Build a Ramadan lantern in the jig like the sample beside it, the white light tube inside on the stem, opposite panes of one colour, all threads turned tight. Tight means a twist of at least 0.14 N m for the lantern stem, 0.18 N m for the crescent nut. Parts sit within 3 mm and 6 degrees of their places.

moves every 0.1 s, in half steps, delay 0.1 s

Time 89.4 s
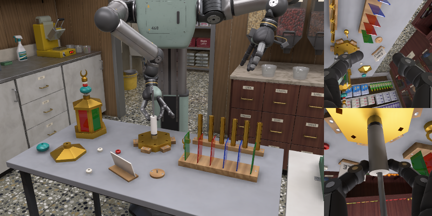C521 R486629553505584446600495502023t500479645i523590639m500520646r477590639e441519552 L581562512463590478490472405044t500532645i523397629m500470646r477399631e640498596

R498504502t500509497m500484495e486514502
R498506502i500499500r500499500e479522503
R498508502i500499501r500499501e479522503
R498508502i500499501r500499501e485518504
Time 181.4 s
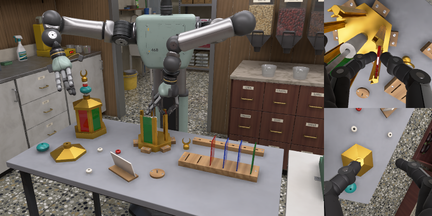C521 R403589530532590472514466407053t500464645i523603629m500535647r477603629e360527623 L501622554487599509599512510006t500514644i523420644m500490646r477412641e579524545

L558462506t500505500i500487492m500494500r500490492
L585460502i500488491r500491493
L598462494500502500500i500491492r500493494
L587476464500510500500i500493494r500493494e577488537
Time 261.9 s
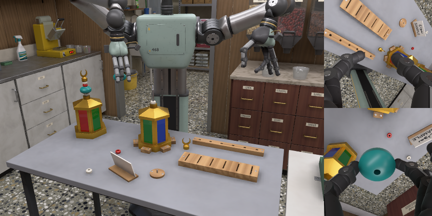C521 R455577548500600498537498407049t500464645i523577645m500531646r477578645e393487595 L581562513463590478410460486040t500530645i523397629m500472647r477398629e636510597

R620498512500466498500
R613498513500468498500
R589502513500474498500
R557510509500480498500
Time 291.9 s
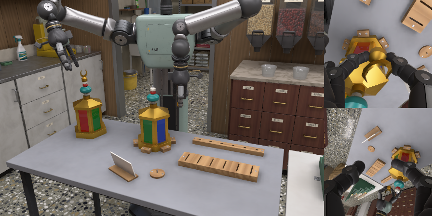C521 R403562530532590471487535593040t500470645i523602629m500528647r477603629e364513622 L516604541500600500507500400020t500519644i523422645m500482646r477422645e585506553

L491426507500406500500e489444529
L487432508500408500500e488456524
L480436509500408500500e482456525
L471448513502406500500e473464518
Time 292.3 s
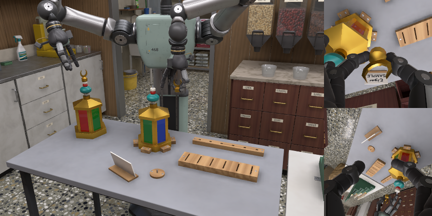C521 R403562530532590471487535593040t500470645i523602629m500528647r477603629e364513622 L513588542500600499570499429020t500519644i523422645m500482646r477422645e583494559

L463458516502406500500e466480507
L452472520500406500500e457480505
L445482523500408500500e447484501
L439490524500408500500e442498492
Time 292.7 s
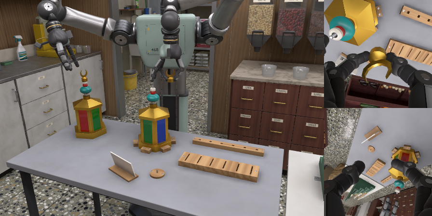C521 R403562529532590471487534593040t500470645i523602629m500528647r477603629e364513622 L505579545500600500600500491020t500519644i523422645m500482646r477422645e576488562

L435498528500406500500e440512484
L439506524500410502500e442518482
L448514522500420502500
L469522515500446500500
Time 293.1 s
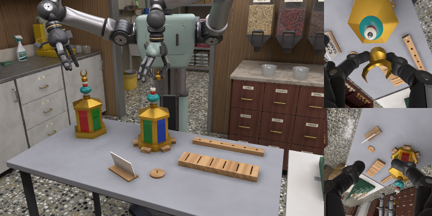C521 R402562530532590471487535593040t500470645i523602629m500528647r477603629e364513622 L491579550500600500583500556020t500519644i523422645m500482646r477422645e563489559

L489526506500472500500
L499518504500488502500
L504506503
hold
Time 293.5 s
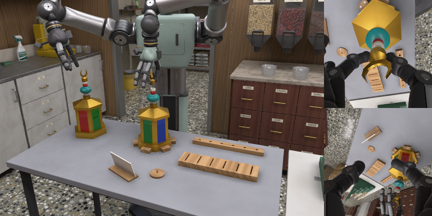C521 R403562529532590471487535593040t500470645i523602629m500528647r477603629e364513622 L486584552500600500564500576020t500519644i523422645m500482646r477422645e558493556

hold
hold
hold
L504502501497500504500
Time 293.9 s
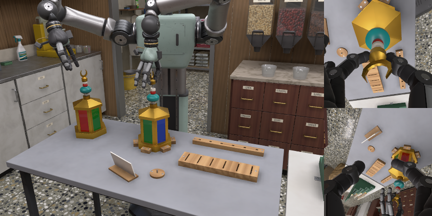C521 R403562530532590471487535593040t500470645i523602629m500528647r477603629e364513622 L486584552500600500564500576020t500519644i523422645m500482646r477422645e559493556

L506504501493500505500
hold
L506498503498500502500
hold
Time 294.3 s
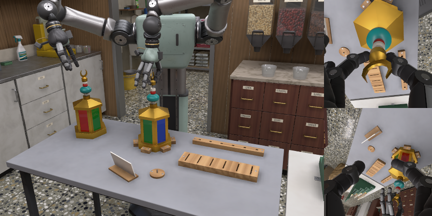C521 R403562529532590471487535593040t500470645i523602629m500528647r477603629e364513622 L486585551498600497564504576020t500519644i523422645m500482646r477422645e560493556

hold
L502500502
L502502502
L504502503
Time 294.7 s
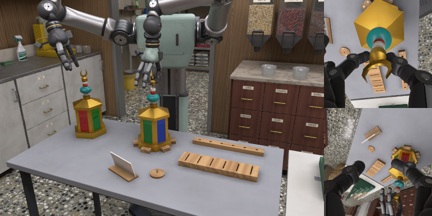C521 R403562529532590471487535593040t500470645i523602629m500528647r477603629e364513622 L486585551497600497564504576020t500519644i523422645m500482646r477422645e561493556

L504506503
L504508503
L502508502
L502508502
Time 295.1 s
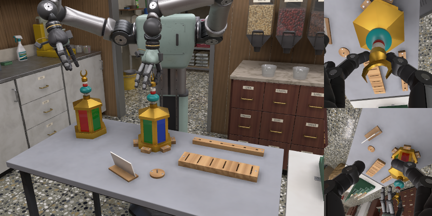C521 R403562529532590471487535593040t500470645i523602629m500528647r477603629e364513622 L486587551497600497564504576020t500519644i523422645m500482646r477422645e560494555

L502510502
L504508503
L504498503
hold
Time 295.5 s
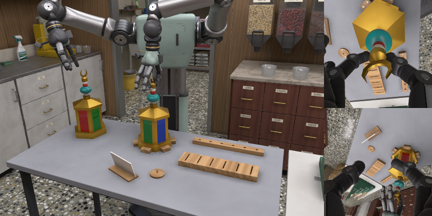C521 R403562530532590471487535593040t500470645i523602629m500528647r477603629e364513622 L486588552497600497564504576020t500519644i523422645m500482646r477422645e560495555

hold
hold
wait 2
L504498501500524500500
L504498501500552500500t500482493m500529486
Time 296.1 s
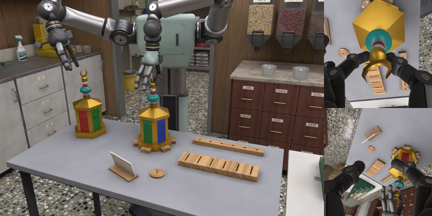C521 R403562530532590471487535593040t500470645i523602629m500528647r477603629e364513622 L486588552497600497564504576020t500519644i523422645m500482646r477422645e560495555

L504498501500582500500t500481492m500531485
L504498501500604500500e500484510
L504498501500614500500
L504500501500618500500e496480513
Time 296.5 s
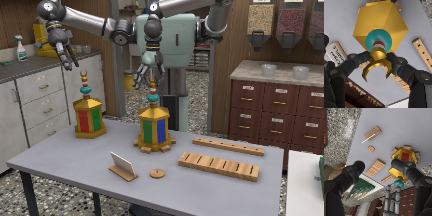C521 R403562529532590471487535593040t500470645i523602629m500528647r477603629e364513622 L486588551496600499595504529020t500519644i523422645m500482646r477422645e561493556

L502498500500618502500
L502498500500618500500e487478516
L502500500500620500500
L502500500500618500500e481476519
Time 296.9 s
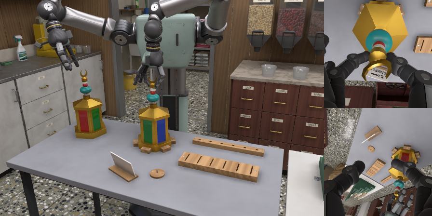C521 R403562530532590471487535593040t500470645i523602629m500528647r477603629e364513622 L487588551497600502583504445020t500519644i523422645m500482646r477422645e560489559

L502498500500616502500
L502498500500618502500
L502500500500618500500e471474526
L500500502498618500500
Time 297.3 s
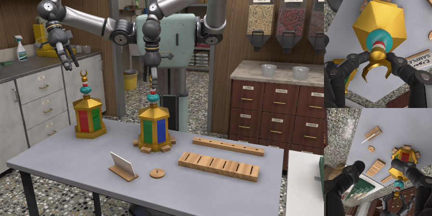C521 R403562530532590471487535593040t500470645i523602629m500528647r477603629e364513622 L486588551499600505510505401020t500519644i523422645m500482646r477422645e556484563

L500498502498618500500
L502500502500618502500e473476530
L502500502500618502500
L502500502500618500500
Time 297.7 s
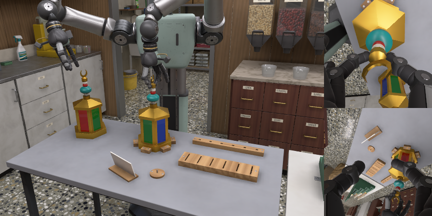C521 R403562530532590471487535593040t500470645i523602629m500528647r477603629e364513622 L486588551503600503430504429019t500519644i523422645m500482646r477422645e550478570

L502500502500618500500
L502500502500618500500e476480535
L502500502500618500500
L502500502500618502500e488488522
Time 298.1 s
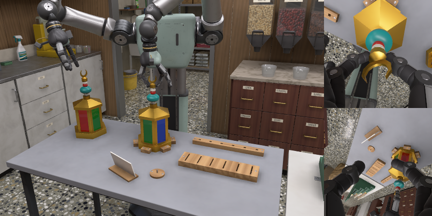C521 R403562530532590471487535593040t500470645i523602629m500528647r477603629e364513622 L486588551504600500400504509019t500519644i523422645m500482646r477422645e546473577

L504500503500618502500e496492512
L504500503500618500500e502498502
L504500503500618500500
L504500503500616500500
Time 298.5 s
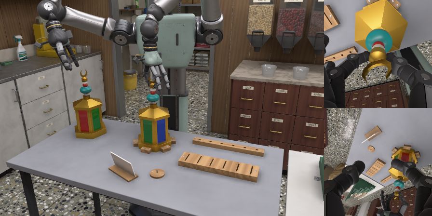C521 R403562530532590471487535593040t500470645i523602629m500528647r477603629e364513622 L486588551503600497445504583019t500519644i523422645m500482646r477422645e545471581

L504500503500620500500
L504500503500610500500
L504500503500570500500
L504500501500526500500
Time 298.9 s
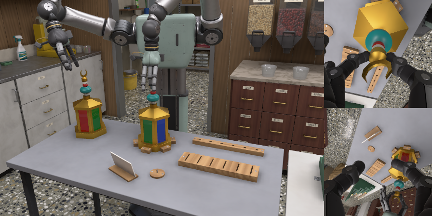C521 R403562530532590471487535593040t500470645i523602629m500528647r477603629e364513622 L486588552499600496526504596019t500519644i523422645m500482646r477422645e544468585

hold
hold
L502500502500496500500t500485494m500524489
L502500502500492500500t500495498m500509497
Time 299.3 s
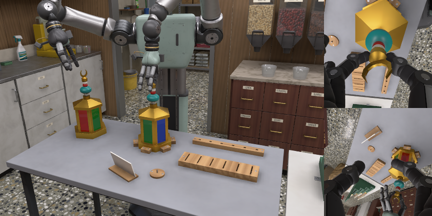C521 R403562530532590471487535593040t500470645i523602629m500528647r477603629e364513622 L486588551499600496537504593019t500519644i523422645m500482646r477422645e544468586

L502500500500478500500t500501500m500500501
L502500500500458500500m500499500
L502500502500428502500e511516469
L502500502500402502500t500501500m500500499e520526453
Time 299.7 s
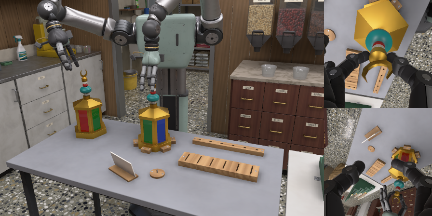C521 R403562530532590471487535593040t500470645i523602629m500528647r477603629e364513622 L486588551500600496521504598023t500521644i523422645m500480647r477422645e544468585

L502500500500390500500t500502500m500498500
L502500500500386500500t500503500m500497500
L502498502500388500500t500503500
L501498504500388500500t500502500i500498499r500498499
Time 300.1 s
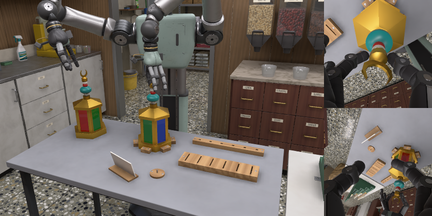C521 R403562529532590471487534593040t500470645i523602629m500528647r477603629e364513622 L486589551502600497445504584028t500523645i523422645m500478647r477422645e548473576

L504498503500386500500i500488494r500487493
L504500501500388500500i500486492r500486492e504522474
L502500500500390500500t500501500i500486492r500486492
L502500502500390500500i500487491r500487491
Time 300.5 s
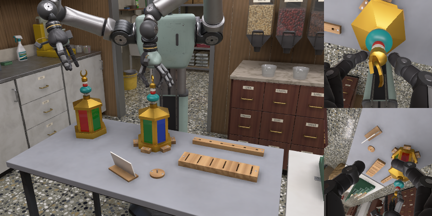C521 R403562530532590471487535593040t500470645i523602629m500528647r477603629e364513622 L486589551504600500401504514031t500525645i523413641m500476647r477413640e550478570

L504500503500388500500i500490492r500489492
L504498503500388498500i500493494m500499500e510526475
L504498503500388500500i500495496
L502500502500388500500r500499499
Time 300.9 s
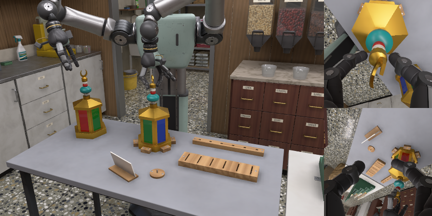C521 R403562529532590471487535593040t500470645i523602629m500528647r477603629e364513622 L486589551503600503423504436032t500526645i523400631m500476647r477399631e553484564

L504500503500388500500e512528476
L504498501500386500500r500498498
L504500503500388500500
L502500502500388500500e511524484
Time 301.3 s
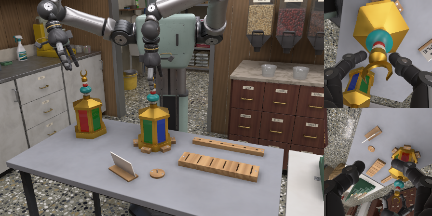C521 R403562529532590471487535593040t500470645i523602629m500528647r477603629e364513622 L486589551500600504497504400033t500526645i523397629m500475647r477399631e558490558

L502498502500388500500e507510493
L504498503500388500500
L504498503500388500500e506518487
L504500503500388500500
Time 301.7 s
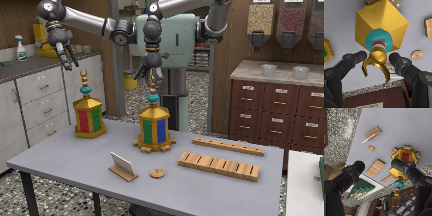C521 R403562530532590471487535593040t500470645i523602629m500528647r477603629e364513622 L486589551497600503573504431033t500526645i523397629m500475647r477399631e561494556

L504500503500388500500
L504500503502386500500e499512494
L502500502500386500500e494498501
L501498504500396500500e490484511
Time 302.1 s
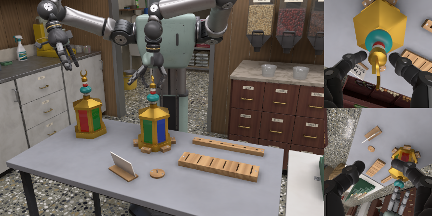C521 R403562529532590471487534593040t500470645i523602629m500528647r477603629e364513622 L487589551496600500600504508033t500526645i523397629m500475647r477399631e562497553

L501498504500434500500
hold
hold
hold
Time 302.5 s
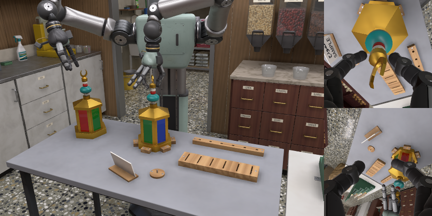C521 R403562530532590471487535593040t500470645i523602629m500528647r477603629e364513622 L486589552497600498583504555033t500526645i523397629m500475647r477399631e560495555

hold
hold
L503498505
hold
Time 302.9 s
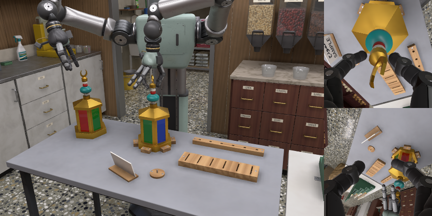C521 R403562529532590471487535593040t500470645i523602629m500528647r477603629e364513622 L486589551497600498583504555033t500526645i523397629m500475647r477399631e560495555

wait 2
Lt500497500m500504500r500498498
L502500500500504500500t500495500m500505500
L502500502500506500500m500505500
L502498502500512500500t500496500m500505500
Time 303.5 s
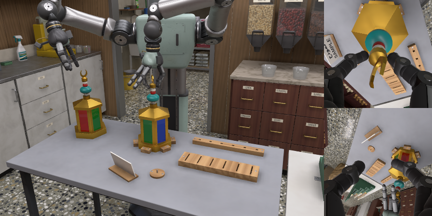C521 R403562529532590471487535593040t500470645i523602629m500528647r477603629e364513622 L486589551497600498584504554027t500523645i523397629m500479647r477400631e561495555

L502498502500530500500t500496500m500505500
L504498503500550502500t500497499m500506498r500498498e501490506
L504498503500576502500t500489496i500503502m500517493r500501500
L504498501500598500500t500482492i500506505m500528486r500503503
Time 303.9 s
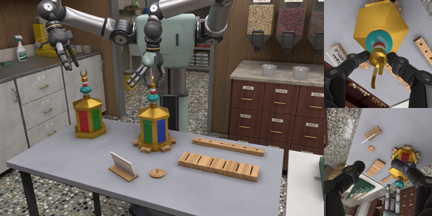C521 R403562529532590471487535593040t500470645i523602629m500528647r477603629e364513622 L486589551496600499596504528023t500521645i523397629m500481647r477400632e561494555

L502498502500610500500t500480491i500506505m500531484r500505504e492482513
L502498502500610500500t500480491i500506505r500505504
L504498503500612502500t500480492i500506505r500506504e489478516
L502496500500610502500i500507505
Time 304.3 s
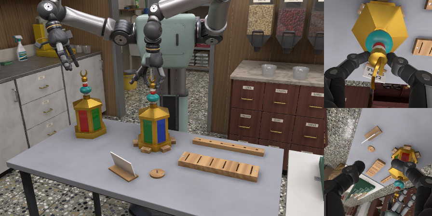C521 R403562529532590471487535593040t500470645i523602629m500528647r477603629e364513622 L486589551497600503580504441020t500520644i523405636m500482646r477407637e560489559

L502498502500610500500i500507505r500504503
L502498502498612500500m500531485r500505503e478476521
L502498502500612502500i500504503
L502498502500612500500i500502501r500502501
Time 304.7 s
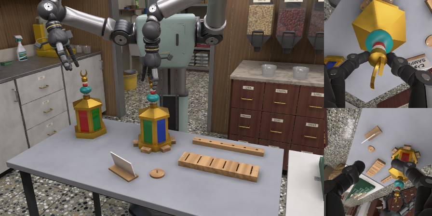C521 R403562529532590471487535593040t500470645i523602629m500528647r477603629e364513622 L486589551499600504521504402020t500520644i523411640m500482646r477413641e557486562

L502498502500610500500i500500499r500503501e473474526
L502498502500610500500
L502498502500612502500r500504502
L504498503500612502500r500505502e477476531
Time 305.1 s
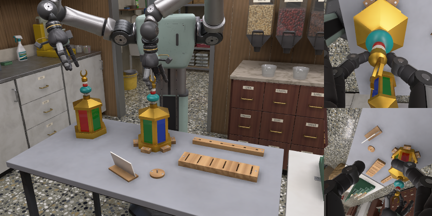C521 R403562529532590471487535593040t500470645i523602629m500528647r477603629e364513622 L486589551503600504442505419020t500519644i523416643m500482646r477417643e552480567

L504498503500610500500
L502498502500610500500
L502498502500610502500r500502501
L504498503500612502500
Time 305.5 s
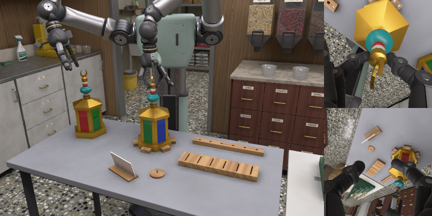C521 R403562530532590471487535593040t500470645i523602629m500528647r477603629e364513622 L486589551504600501401505488020t500519644i523416643m500482646r477421644e547475574

L504498503500610500500e480480533
L504498503500612500500e489490518
L504498503500612502500e501496504
L504498503500610502500e507500497
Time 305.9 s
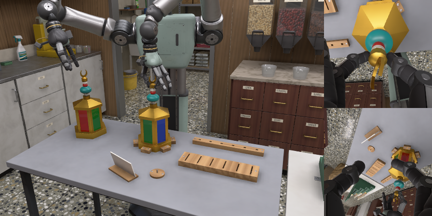C521 R402562530532590471487535593040t500470645i523602629m500528647r477603629e364513622 L486589551504600498425504566020t500519644i523417643m500482646r477422645e544472579

L504498503500610500500
L504498503500610500500
L502500502500610500500
L502498502500602500500
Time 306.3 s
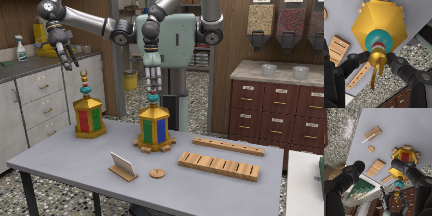C521 R403562530532590471487535593040t500470645i523602629m500528647r477603629e364513622 L486589551500600496507504600020t500520644i523417643m500482646r477422645e544469583

L504498503500566500500
hold
hold
hold
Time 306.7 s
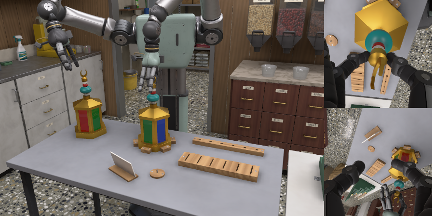C521 R403562529532590471487535593040t500470645i523602629m500528647r477603629e364513622 L486589551499600496536504593020t500520644i523417643m500482646r477422645e544469584

L502498502500498500500t500490497i500497498m500516494
L502498502500494500500t500501500i500499500m500501500
L502500502500478502500m500499500
L502500502500458502500
L502498500500426500500t500501500
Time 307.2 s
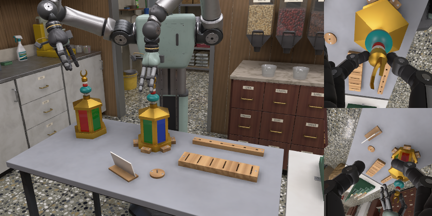C521 R403562530532590471487535593040t500470645i523602629m500528647r477603629e364513622 L486589551499600496529504596023t500521645i523417644m500481647r477422645e544469584

L502498500500398500500m500499500r500498499e501514480
L502498502500388500500t500504500i500497498m500496500r500495498
L502498502500388500500t500504499m500495499
L502500502500386500500t500503500i500496497m500497500r500495497
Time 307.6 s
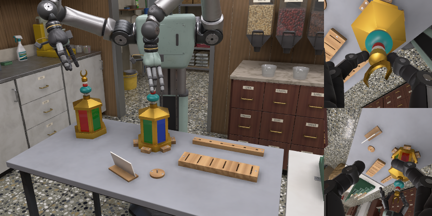C521 R403562529532590471487535593040t500470645i523602629m500528647r477603629e364513622 L486589551502600497453504588029t500524645i523415642m500478647r477419644e546472578

L504500501500384500500t500501500i500490493r500488493
L504498501500386500500i500488492r500487492e505520472
L502498502500386500500i500488491r500486490
L502498502500386500500r500490492
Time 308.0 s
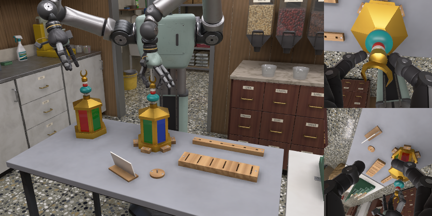C521 R403562529532590471487535593040t500470645i523602629m500528647r477603629e364513622 L486589551504600499405504531033t500526644i523406636m500475647r477409638e548476573

L502498502500384500500i500496496r500493494
L502498502500386500500i500497497e511526473
L504500501500388500500i500496497r500498498
L504500501500386498500i500497498
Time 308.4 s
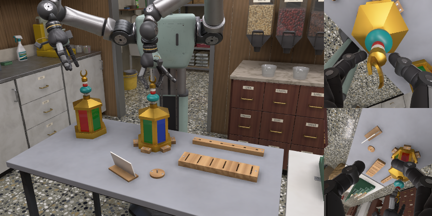C521 R403562529532590471487535593040t500470645i523602629m500528647r477603629e364513622 L486589551503600502414504449033t500526644i523401633m500475647r477399630e552481566

L504498503500386498500i500497497r500499499e514526474
L504498503500384500500
L504498503500386500500i500498498
L504500503500386500500i500496496e513526480
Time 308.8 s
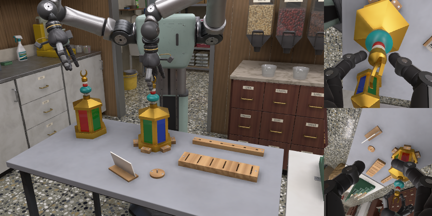C521 R403562530532590471487535593040t500470645i523602629m500528647r477603629e364513622 L486589551500600504494504400033t500526644i523400632m500475647r477398629e557489559

L504500503500386500500i500496496
L504498503500386500500
L502498502500386500500e509522485
L504498503500384500500
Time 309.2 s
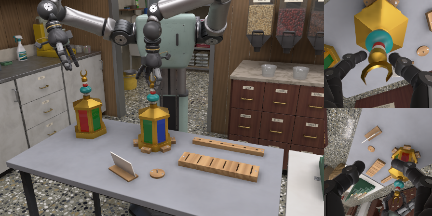C521 R403562530532590471487535593040t500470645i523602629m500528647r477603629e364513622 L486589551497600503563504422033t500526644i523400632m500475647r477398629e560493556

L504500503500386500500
L502498502500386500500e500520488
L502498502500384500500e493496503
L503498505500384500500e493492505
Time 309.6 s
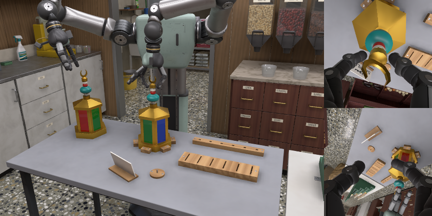C521 R403562529532590471487535593040t500470645i523602629m500528647r477603629e364513622 L486589551496600500600504497033t500526644i523400632m500475647r477398629e562497553

L503498505500394500500
L503500505500434500500
L502500500500476500500
hold
